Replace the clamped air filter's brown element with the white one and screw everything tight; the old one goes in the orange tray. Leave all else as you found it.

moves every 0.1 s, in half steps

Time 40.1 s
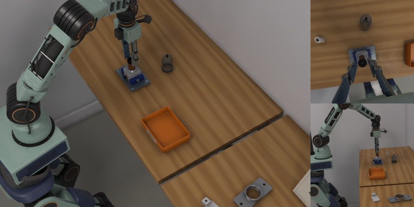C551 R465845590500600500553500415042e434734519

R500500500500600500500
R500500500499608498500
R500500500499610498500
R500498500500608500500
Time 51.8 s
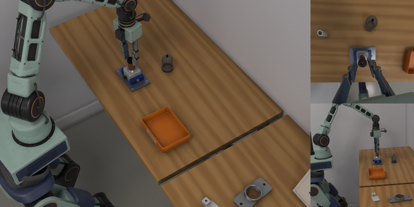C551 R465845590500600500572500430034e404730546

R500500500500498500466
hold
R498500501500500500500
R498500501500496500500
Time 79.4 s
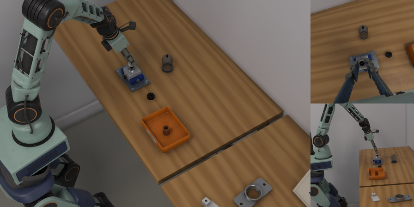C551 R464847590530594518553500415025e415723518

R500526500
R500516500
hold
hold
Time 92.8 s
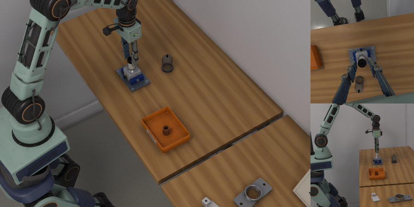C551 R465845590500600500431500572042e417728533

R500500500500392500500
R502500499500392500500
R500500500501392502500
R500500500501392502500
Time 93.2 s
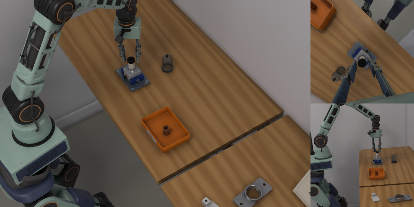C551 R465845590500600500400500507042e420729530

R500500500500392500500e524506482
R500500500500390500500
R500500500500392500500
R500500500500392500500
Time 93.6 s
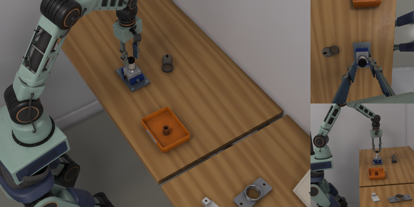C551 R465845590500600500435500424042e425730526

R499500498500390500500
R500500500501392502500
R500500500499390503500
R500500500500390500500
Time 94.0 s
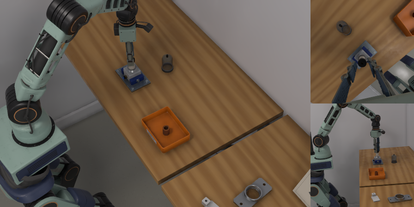C551 R465844590500600500513500401042e430732522

R500502500500396500500
R500500500500410500500
R501500502500428500500
R500500500500462500500
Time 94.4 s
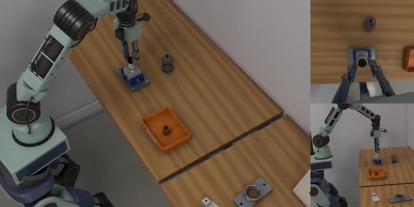C551 R465845590500600500573500432042e435734519

R500500500501488502500
hold
R500500500500500500460
R500500500500500500460
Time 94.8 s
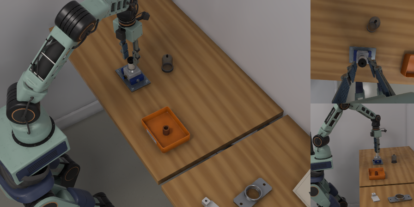C551 R465845590500600500577500436041e435734518

R500500500500500500460
hold
hold
hold
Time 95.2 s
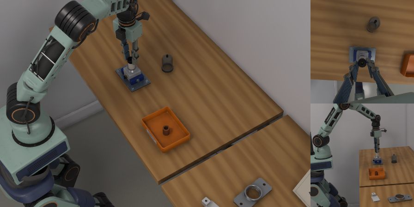C551 R465845590500600500577500436030e435734518

R500500500500506500500
R500500500500530500500
R500500500500558500500
R500500500499582498500
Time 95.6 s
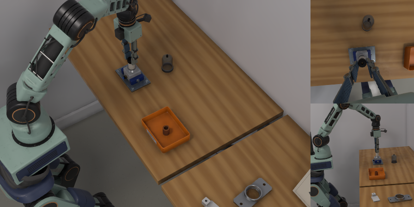C551 R465845590500600500566500425030e434733519

R500500500499600498500
R500500500500606500500
R500500500499610498500
R500500500499608498500
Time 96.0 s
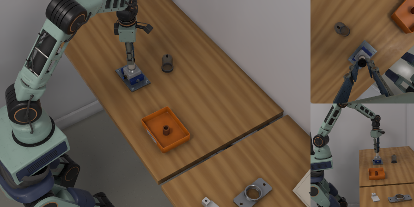C551 R465845590500600500485500401030e428731523

R500500500499610498500
R500500500499608498500
R500500500500608500500
R500500500500608500500
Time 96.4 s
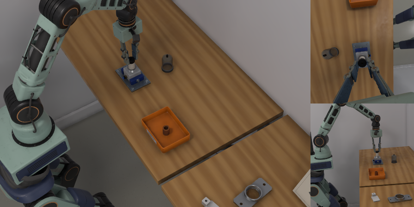C551 R465845590500600501417500445030e423729527

R498500501497608499500
R498500501498610501500
R500500500500608500500
R500500500499608498500
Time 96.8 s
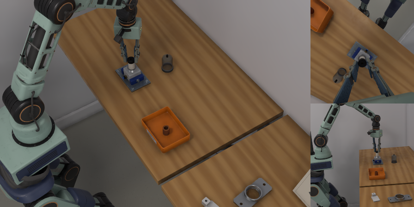C551 R465845590500600500403500524030e419729531

R498500501499610498500
R498500501499610498500
R498500501499608498500
R498500501499608498500
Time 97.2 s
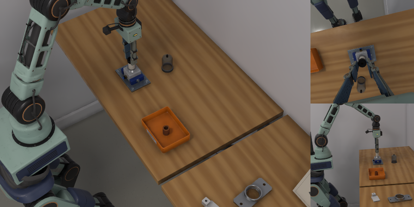C551 R465845590500600500453500588030e416728534

R498500501499608498500
R498500501497610499500
R498500501497608499500
R498500501497610499500
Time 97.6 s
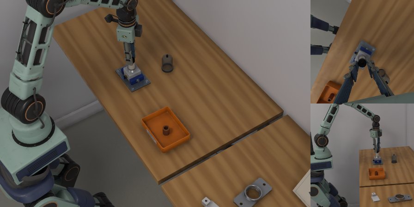C551 R465845590500600501534499594030e412728538

R498500501498608501500
R498500501498608501500
R498500501498610501500
R498500501498610501500e489502512
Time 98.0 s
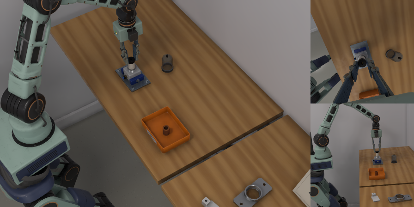C551 R465845590500600500588500548030e408728541

R498500501498610501500
R498500501498610501500
R498500501500606500500
R498500501500592500500
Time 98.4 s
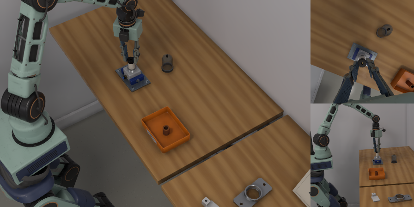C551 R465845590500600500595500468030e405729544

R498500501500572500500
R498500501498540501500
hold
R498500501500502500500
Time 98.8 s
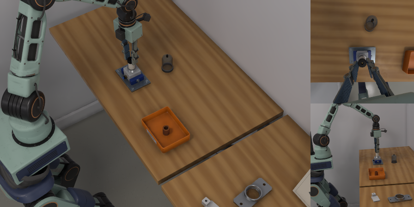C551 R465845590500600500572500430030e404730546

hold
hold
R498500501500498500512
hold
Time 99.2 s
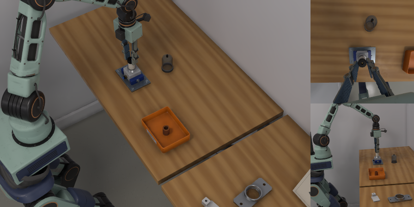C551 R465845590500600500571500430032e404730546

hold
hold
R502500499500494500500
R500500500500470500500
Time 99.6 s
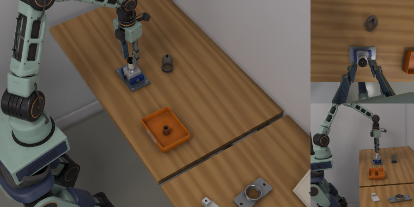C551 R465845590500600500573500432042e404730546

R500500500500442500500
R501500497500418500500
R500500500500400500500
R500500500500392500500
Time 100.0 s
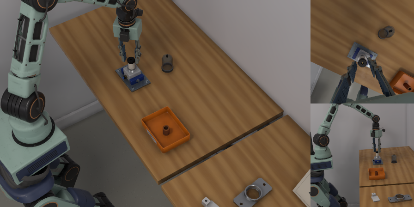C551 R465845590500600500599500484042e406729543

R502500499501392502500
R502500499501392502500
R500500500500392500500
R498500501500392500500
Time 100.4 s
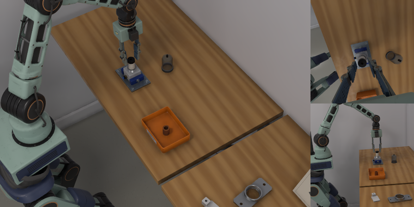C551 R465845590500600500584500554042e410728540

R500500500501392502500
R502500499501390502500
R500500500501392502500
R500500500500392500500
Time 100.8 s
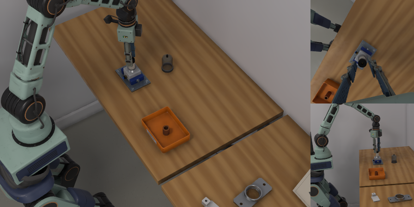C551 R465845590500600500506500600042e414728536

R500500500500392500500
R500500500501392502500
R500500500501392502500
R500500500500392500500
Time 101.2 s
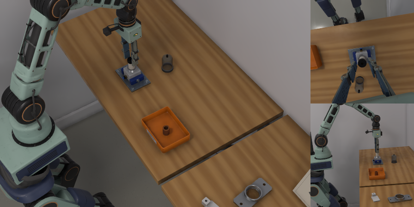C551 R465845590500600500439500579042e417728533

R500500500500390500500
R500500500500390500500
R500500500500392500500
R500500500501392502500e525504480
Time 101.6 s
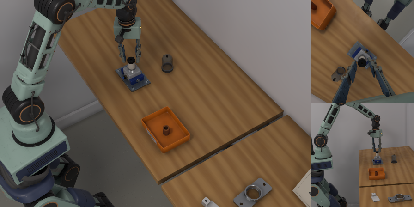C551 R465845590500600500400500507042e420729530

R500500500501392502500
R502502499500392500500
R500500500500390500500
R500500500500392500500
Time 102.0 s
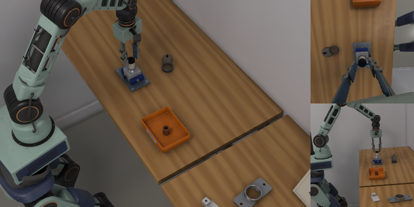C551 R465845590500600500435500424042e425730526

R500500500500390500500
R498500501498392501500
R500500500501392502500
R500502500501390502500
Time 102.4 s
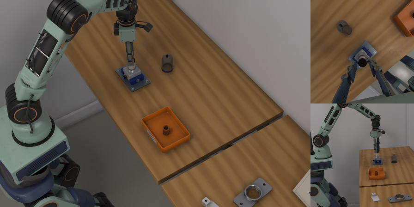C551 R465845590500600500503500400042e430732522

R499500498500396500500
R500500500500408500500
R500500500500430500500
R500500500500462500500
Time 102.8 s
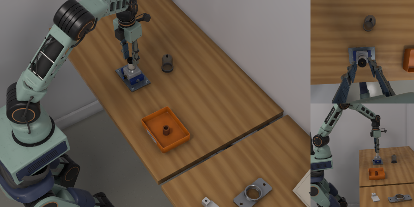C551 R465845590500600500573500431042e435734519

R500500500
R500500500500498500500
R500500500500500500460
R500500500500500500460
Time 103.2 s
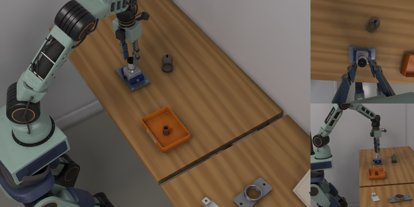C551 R465845590501600500577500436042e435734518

R500500500500500500460
R500500500500500500464
hold
hold
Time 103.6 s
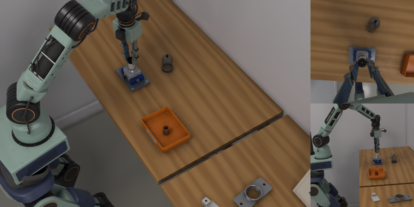C551 R465845590501600500577500436030e435734518

R500500500501506502500
R500500500500530500500
R500500500500558500500
R500500500500584500500
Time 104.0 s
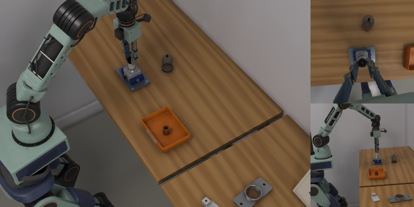C551 R465845590500600500566500425030e433733520

R500500500500600500500
R500500500500606500500
R500500500500610500500
R500500500499610498500
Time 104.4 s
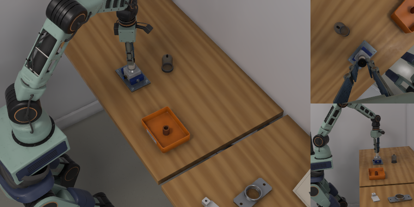C551 R465845590500600500485500401030e428731524

R500500500499608498500
R500500500499608498500
R500500500499608498500
R500500500499606498500
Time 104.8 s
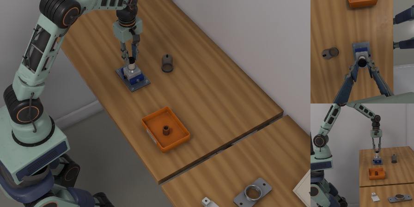C551 R465845590500600500417500444030e424729528

R500500500499610498500
R500500500499610498500
R500500500499608498500
R499500498499608498500
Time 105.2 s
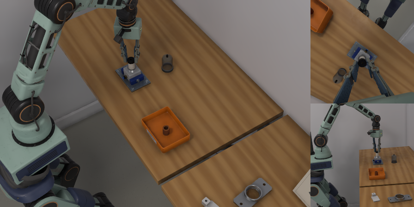C551 R465845590500600500403500524030e419728531

R497500499499608498500
R497500499499610498500
R498500501499610498500
R498500501497610499500
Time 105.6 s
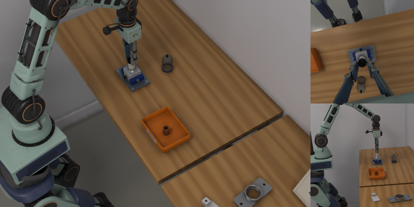C551 R465845590500600501453499588030e416728534

R498500501497608499500
R498500501497608499500
R498500501497610499500
R498500501497610499500e488502511
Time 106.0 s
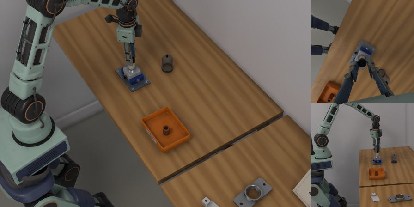C551 R465845590500600501534499594030e412728538

R498500501497608499500
R498500501498610501500
R498500501498610501500
R498500501498608501500
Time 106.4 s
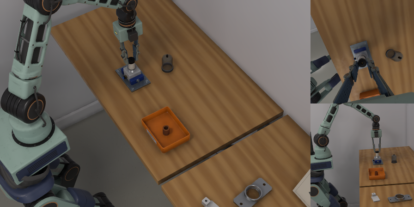C551 R465845590500600500592500538030e409728540

R498500501498608501500
R498500501498608501500
R498500501500604500500
R498500501500592500500
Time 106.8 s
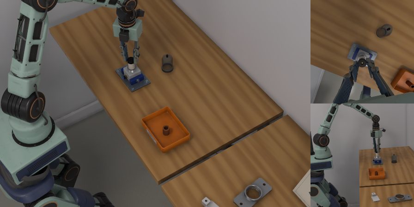C551 R465845590500600500591500459030e405729544

R498500501500572500500
R498500501500540500500
R498500501498512501500
hold
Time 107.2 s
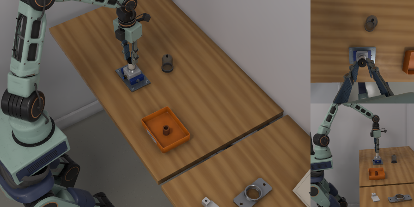C551 R465845590500600500572500430030e404730546

hold
R498500501500498500512
hold
hold
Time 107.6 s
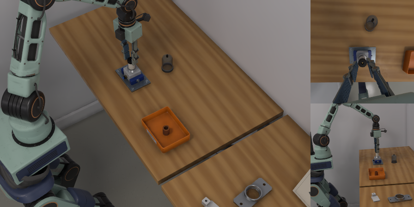C551 R465845590500600500572500430033e404730546

R502500499500500500500
R502500499500496500500
R500500500500472500500
R500500500500442500500
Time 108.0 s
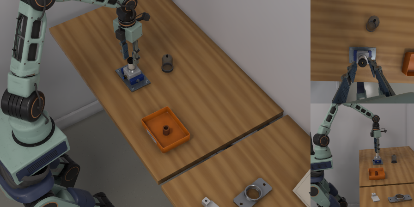C551 R465845590500600500578500437042e404730546

R502500499500416500500
R500500500500400500500
R500500500500392500500
R499500498501390502500
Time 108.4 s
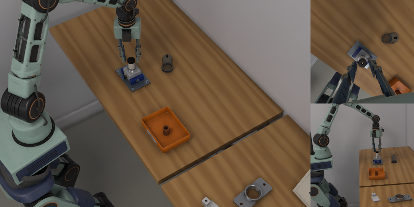C551 R465845590500600500600500505042e407729543

R500500500501392502500
R500500500501390502500
R500500500500392500500
R502500499500392500500
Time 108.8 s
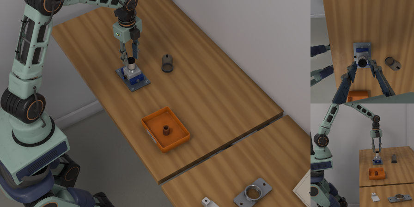C551 R465845590500600500571500570042e411728539

R500500500501392502500
R500500500501390502500
R500500500501390502500
R500500500500392500500
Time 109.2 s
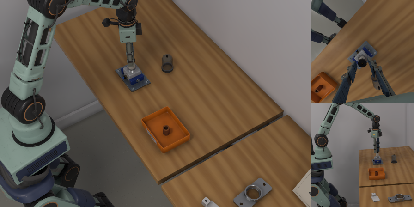C551 R465845590500600500486500599042e414728536

R500500500500392500500
R500500500501390502500
R502500499501390502500
R500500500500390500500
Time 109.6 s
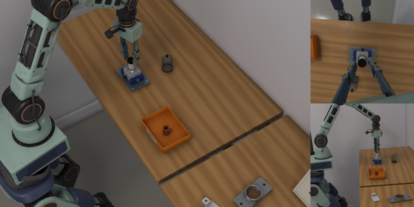C551 R465845590500600500417500556042e418728532

R498500501500392500500
R500500500500390500500
R502500499500392500500
R500502500501392502500e525506480
